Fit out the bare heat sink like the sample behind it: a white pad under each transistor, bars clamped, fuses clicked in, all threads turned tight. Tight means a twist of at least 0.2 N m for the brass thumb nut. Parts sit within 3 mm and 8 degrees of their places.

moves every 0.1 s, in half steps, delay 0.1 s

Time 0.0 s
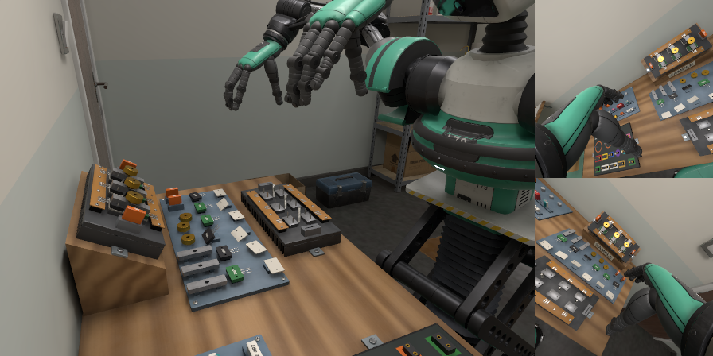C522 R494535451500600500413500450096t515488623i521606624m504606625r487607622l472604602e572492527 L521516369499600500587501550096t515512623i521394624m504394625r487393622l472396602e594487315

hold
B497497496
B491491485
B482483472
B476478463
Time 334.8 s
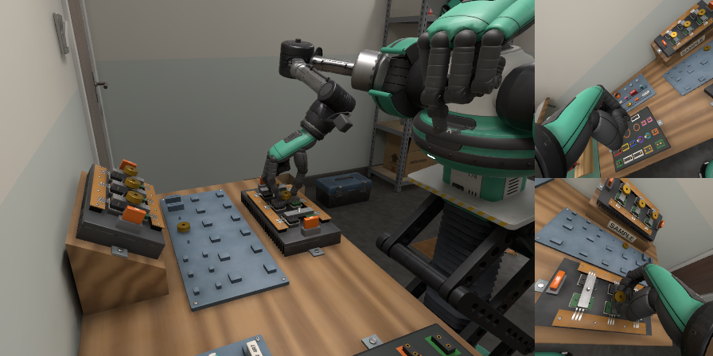C522 R509579423497600501400497494019t513529624i524563625m506562624r490543556l478541551e522516511 L545520337499600500593501537000t521456581i517452625m506457574r490460566l478462560e634511307

R497498500502532501500t506516495
R497500500t507514496
hold
Rt508513497i499495499m500498499
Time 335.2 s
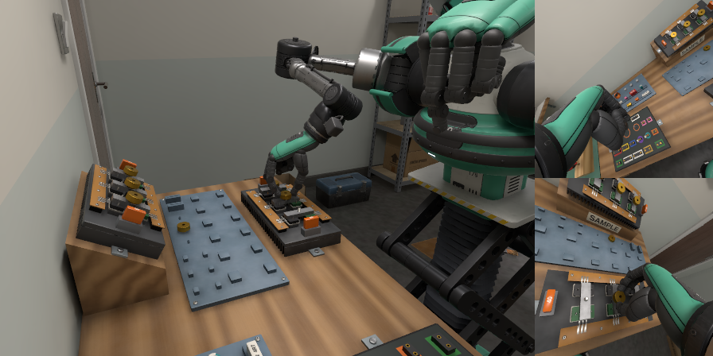C522 R509579423496600502401496514018t512529624i524563625m506561624r490543556l478541551e519515502 L545520338499600500593501537000t521456581i517452625m506457574r490460566l478462560e634510307

Rt505508498i499497499
Rt501502500i500499500m500499500
Rt499500500i500501500m500501500
Rt500499500i500502500m500502500
Rt501499500i500503500m500503500
Rt501498500i500503500m500503500
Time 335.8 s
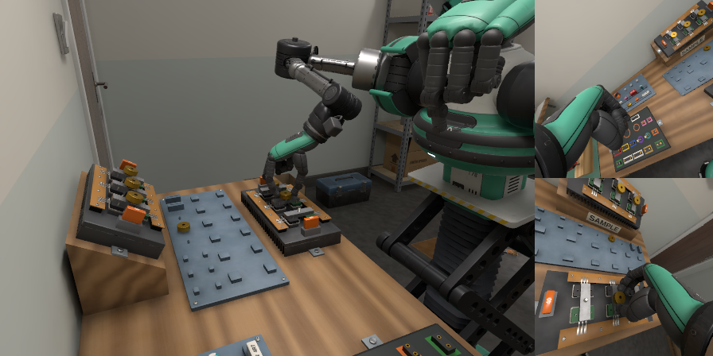C522 R509578423496600502401496514022t511526624i524564625m506563624r490543556l478541551e518515502 L545520337499600500593501537000t521456581i517452625m506457574r490460566l478462560e634510307

Rt502496499i500505500m500507500r500499502l500499501
Rt503496499i500505500r500497503l501498505
Rt503498500m500505501r500498506l500499504
Rr500499504l500499503
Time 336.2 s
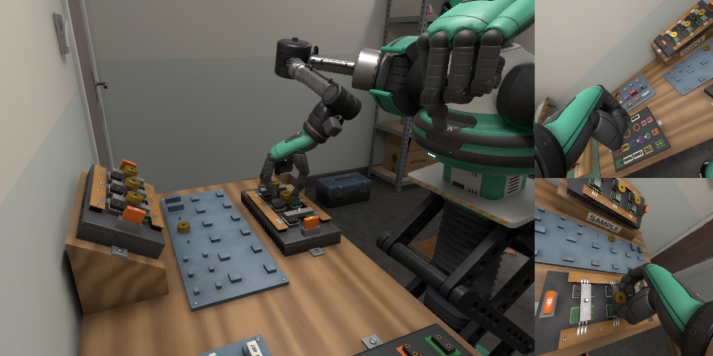C522 R509578423496600502401496514032t513522624i524570625m506569625r490540558l478540554e518515502 L545520337499600500593501537000t521456581i517452625m506457574r490460566l478462560e634510307

R502500501498492499500l500499504
R502500501500470497500r500500502l501499504
R502500501500442497500r500500502l501500504
R502500501500412500500r500500502l501500502e539504590
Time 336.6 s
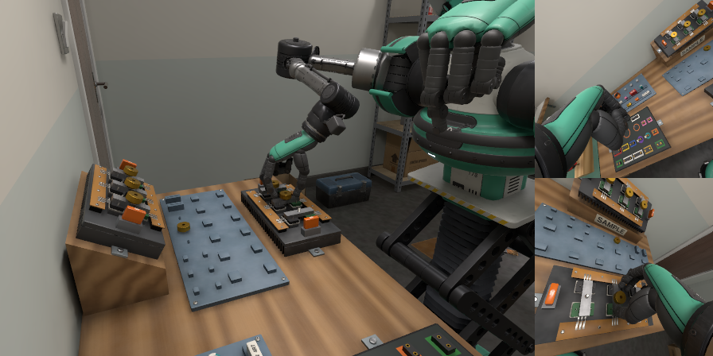C522 R509579423498600501400498500033t515522624i524571625m506571625r490540563l478539558e519515505 L545520337499600500593501537000t521456581i517452625m506457574r490460566l478462560e634510307

R502500501500392500500r500500502
R502498501498390499500r500500502
R499498502497396500500r500500502e550504571
R499500502497406500500
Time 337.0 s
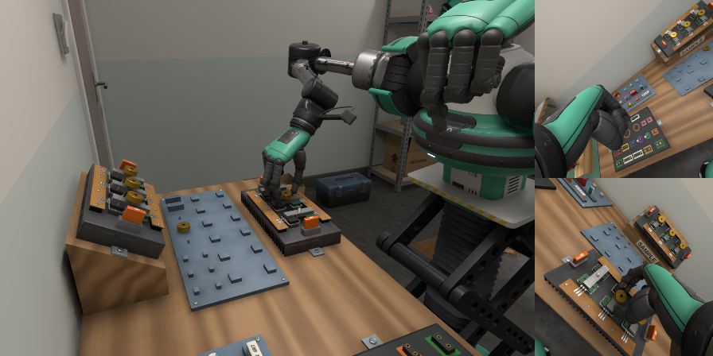C522 R509579424498600502426500433033t515522624i524571625m506571625r490540565l479539560e528517523 L545520338499600500593501537000t521456581i517452625m506457574r490460566l478462560e634511307

R498498499497414500500
R498500499498418499500
R496498499498418499500
R497498500498416499500
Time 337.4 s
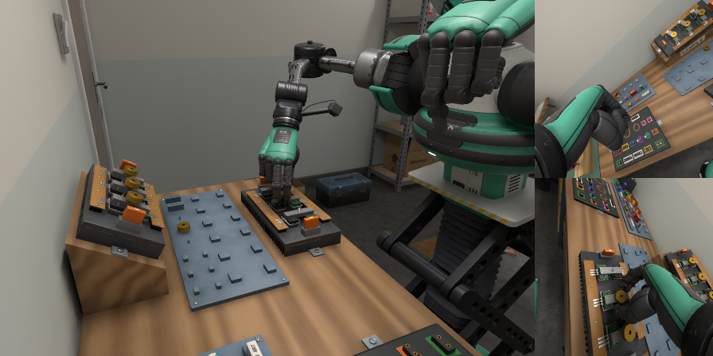C522 R509579424498600501479501402033t515522624i524571625m506571625r490540566l479539560e533517529 L545520337499600500593501537000t521456581i517452625m506457574r490460566l478462560e634510307

R498498499498414499500e475530474
R500500500500402500500
R500502500500390500500
R498498499500398500500
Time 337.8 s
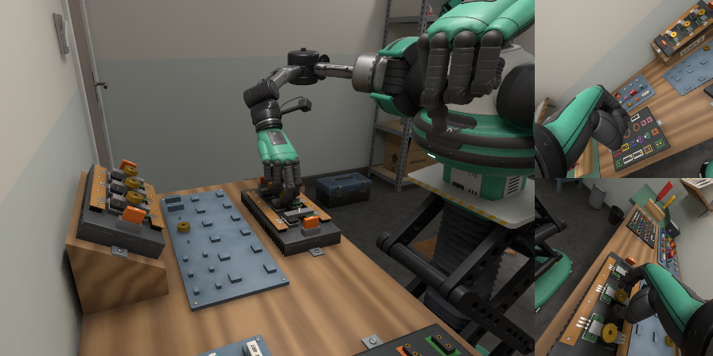C522 R509580424499600501545501411033t515522624i524571625m506571625r490540566l479539560e528522523 L545520338499600500593501537000t521456581i517452625m506457574r490460566l478462560e634511307

R499504502503422503500t500501500i500499500m500498500
R499504504503454503500t500507500i500494500m500492500
R500502503502482501500t500512500i500489500m500488500
Rt500511500i500492500m501492500
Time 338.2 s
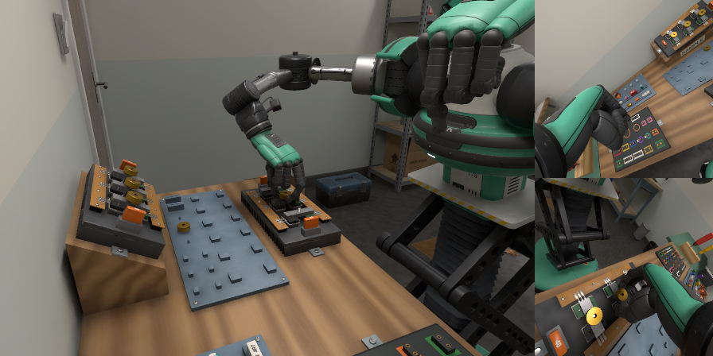C522 R509580424499600501581502442023t515528624i524567626m506566626r490540566l479539560e521524511 L545520337499600500593501537000t521456581i517452625m506457574r490460566l478462560e634511307

Rt501502499i499499499m500497498
Rt502512495i498495497m500493495r500501498l500501498
Rt503524489i497488495m499487492r500500497l501500497
Rt504527488i498485495m499484493r500500497l501500497
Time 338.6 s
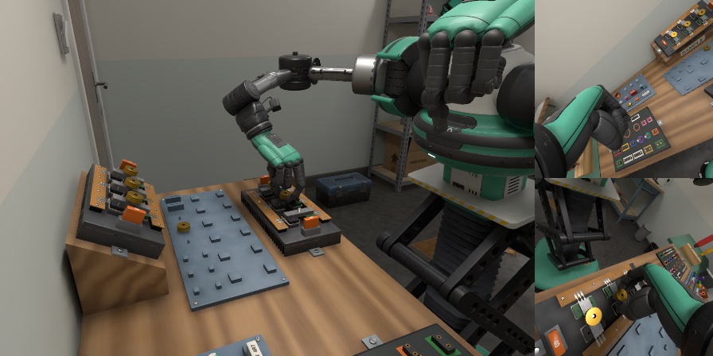C522 R509580424499600501581502442019t515532623i524566625m506565625r490541565l479539559e521524511 L545520337499600500593501537000t521456581i517452625m506457574r490460566l478462560e634511307

R499498504502502501500t504527489i498483495m500483493r500500497l501500497
R500498503502526501500r500500497
R502498504502558501500r500500497l500500498
R502498507500576503500r500500497l500500498
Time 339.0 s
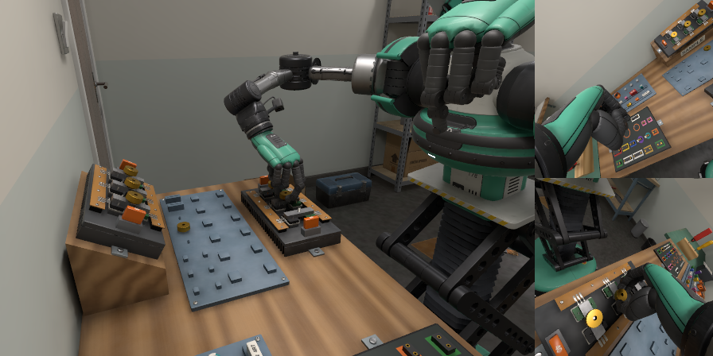C522 R509580423498600502574503433017t513533623i525565625m507564625r490540561l479539555e521524512 L545520337499600500593501537000t521456581i517452625m506457574r490460566l478462560e634511307

R502498507499582502500
R500498503499582502500t508527488i497486495m498482492r500501497l500501498e536488554
R500500503500582500500
R500498503500582500500t511527489l500501498
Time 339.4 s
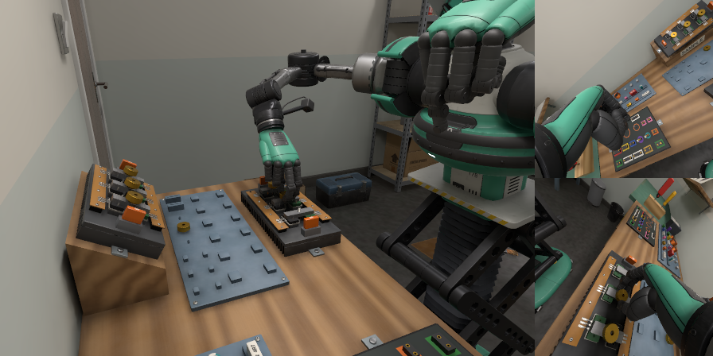C522 R509580424499600503526503404016t510533623i525563625m507566625r490541558l479540553e528523523 L545520337499600500593501537000t521456581i517452625m506457574r490460566l478462560e634510307

R500498503499582502500
R499498502499558502500t512526489r499501499l500501499
R499498502499526502500
hold
